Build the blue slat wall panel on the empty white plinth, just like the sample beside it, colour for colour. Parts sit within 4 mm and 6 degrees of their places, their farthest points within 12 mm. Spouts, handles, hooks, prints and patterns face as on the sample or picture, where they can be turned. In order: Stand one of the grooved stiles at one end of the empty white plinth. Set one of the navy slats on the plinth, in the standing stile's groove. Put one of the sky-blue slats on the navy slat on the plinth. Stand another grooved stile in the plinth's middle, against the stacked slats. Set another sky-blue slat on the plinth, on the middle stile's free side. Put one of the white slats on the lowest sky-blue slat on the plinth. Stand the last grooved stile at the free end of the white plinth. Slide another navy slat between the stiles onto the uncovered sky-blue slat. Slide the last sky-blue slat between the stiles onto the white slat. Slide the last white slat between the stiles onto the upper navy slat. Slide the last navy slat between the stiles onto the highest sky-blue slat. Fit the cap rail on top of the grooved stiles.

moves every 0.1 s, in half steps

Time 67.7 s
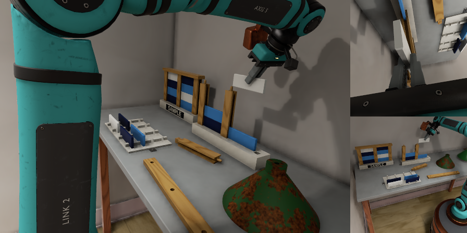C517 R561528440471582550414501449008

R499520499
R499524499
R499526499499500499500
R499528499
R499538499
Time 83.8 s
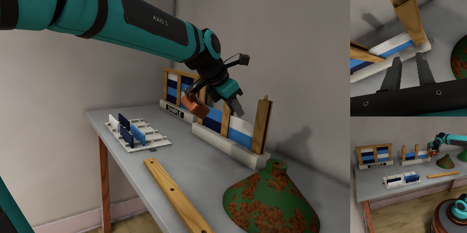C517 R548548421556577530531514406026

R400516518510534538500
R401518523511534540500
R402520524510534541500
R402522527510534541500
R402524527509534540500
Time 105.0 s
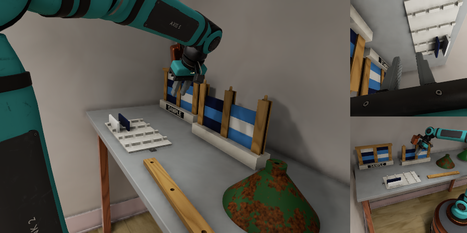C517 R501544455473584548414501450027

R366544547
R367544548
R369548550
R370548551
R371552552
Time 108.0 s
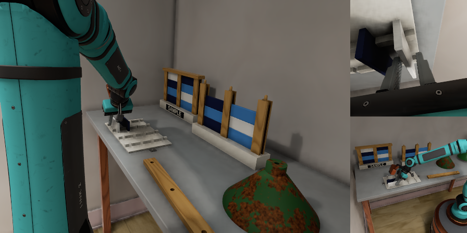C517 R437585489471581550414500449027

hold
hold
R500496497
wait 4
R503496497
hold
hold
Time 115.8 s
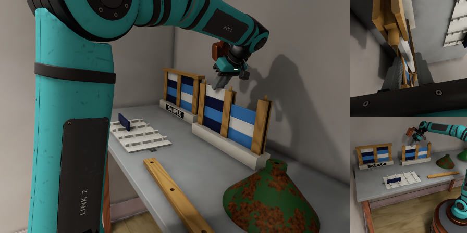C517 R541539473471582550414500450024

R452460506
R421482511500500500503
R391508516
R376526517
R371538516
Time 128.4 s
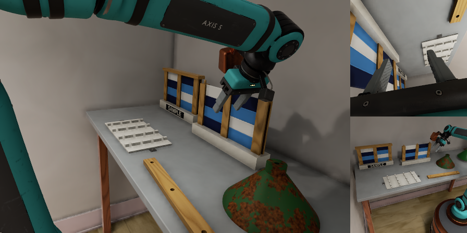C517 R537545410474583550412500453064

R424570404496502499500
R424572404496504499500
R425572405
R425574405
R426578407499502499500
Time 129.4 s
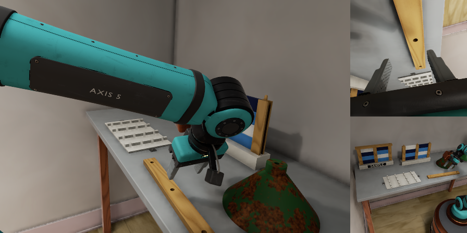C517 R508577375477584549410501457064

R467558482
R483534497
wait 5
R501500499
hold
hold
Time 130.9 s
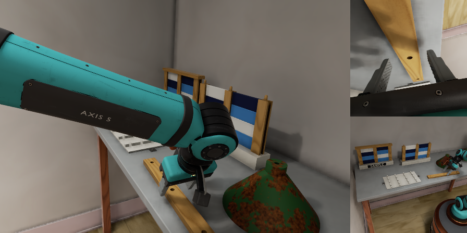C517 R504588377477585548410500457064

R492528517
hold
hold
R500500500
R500500500500500500460
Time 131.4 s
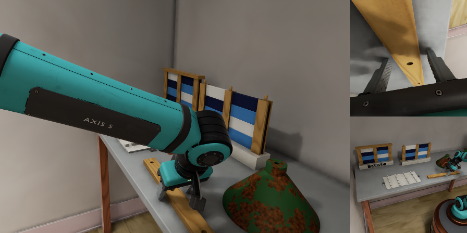C517 R503591379477585548410500457064

R500500500500500500460
R500498500500500500460
R500498500500500500460
R500498500500500500490
R500498497500500500490
R500498497500500500490
hold
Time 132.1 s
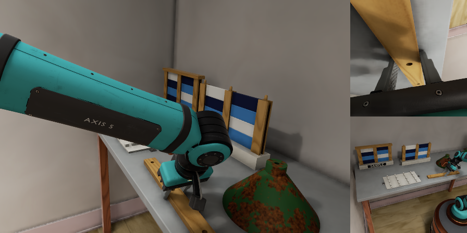C517 R503592379477585548410500457038

hold
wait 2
R500480500
R501458504
R511428520
R521408538
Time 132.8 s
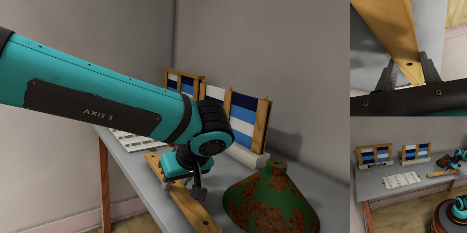C517 R504585380477585548410500457038

R533398561500498500500
R538398578
R544402589503496500500
R547406595503496500500
R547410598503496500500
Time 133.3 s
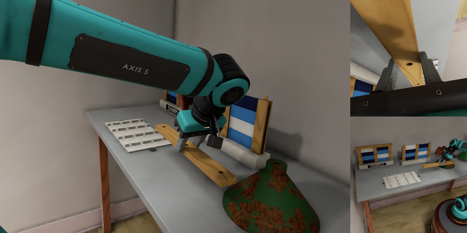C517 R512565396477585547411500455038

R547414600501496501500
R548416602
R548418602501496501500
R550418600
R550418600501496499500
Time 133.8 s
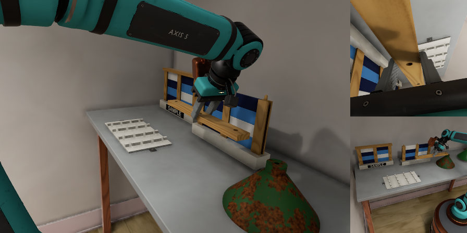C517 R522549417475585546412500453038

R551418602
R551420602503496500500
R552422603
R554424602503496500500
R555428600
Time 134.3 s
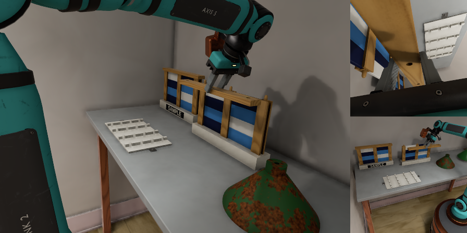C517 R533534438474585546413500451038

R555436595
R551456576500498500500
R544476555
R530490530
hold
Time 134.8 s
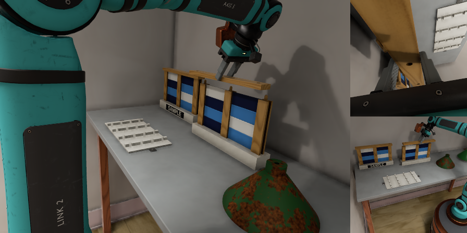C517 R542527451474585545414500450038

R504496501
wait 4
R497498497
hold
hold
hold
R514496508
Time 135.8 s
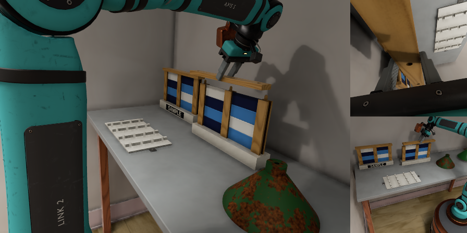C517 R542527451474585546414500450038

R531498520
R544502527
R544508527
R533512521
R520518514
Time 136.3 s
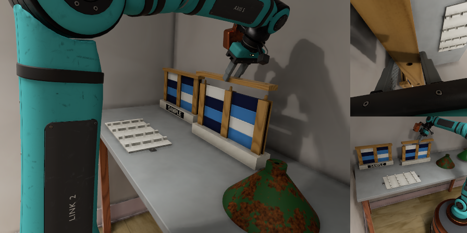C517 R550529455473585545414500450038

R508520506
R503520500
R501516499
R500516500
R500520500
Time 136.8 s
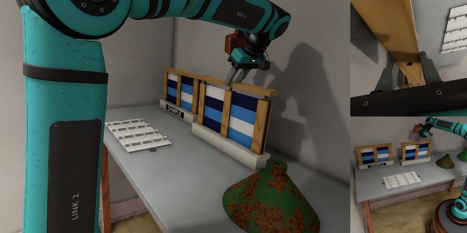C517 R551533456474585546414500450038

R499524499
R499526499499500499500
R499526499
R499520501
hold
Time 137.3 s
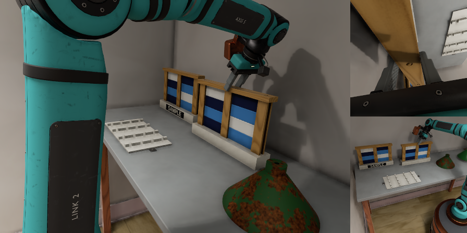C517 R551537456474585545414501450038

hold
hold
R499504499
R499500499500500500526
hold
hold
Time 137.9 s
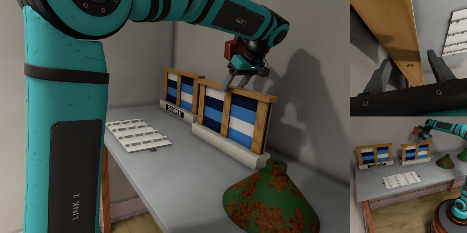C517 R551538457474585545414500450064

hold
hold
hold
hold
R499478499
R494456497
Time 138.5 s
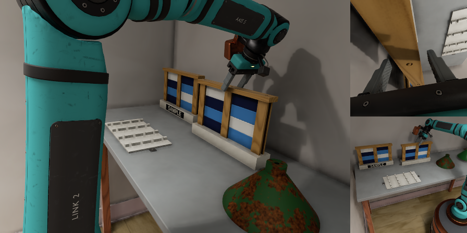C517 R551536456474585545414500450064

R479434487
R458426475
R426430458
R401442444
R385456434
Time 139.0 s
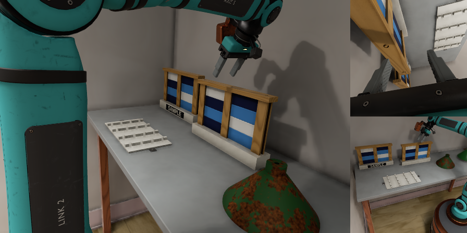C517 R540523450474585545414500450064

R384466432
R402478442
R425486456
R456492473
hold
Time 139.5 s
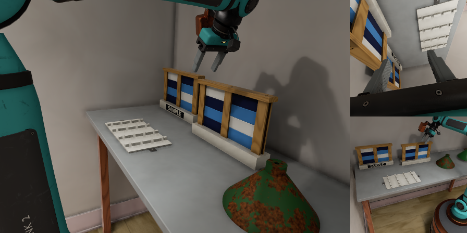C517 R523520440474585546414501450064

hold
hold
hold
hold
hold
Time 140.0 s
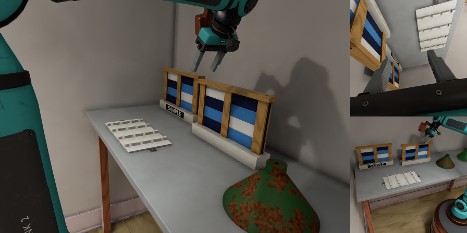C517 R523520440474585545414500450064

hold
hold
hold
hold
hold
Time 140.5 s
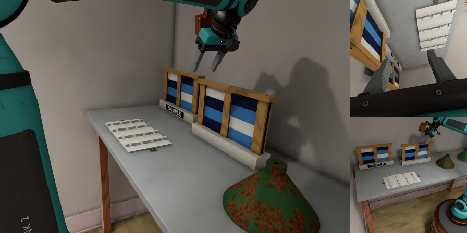C517 R523520440474585545414500450064

done
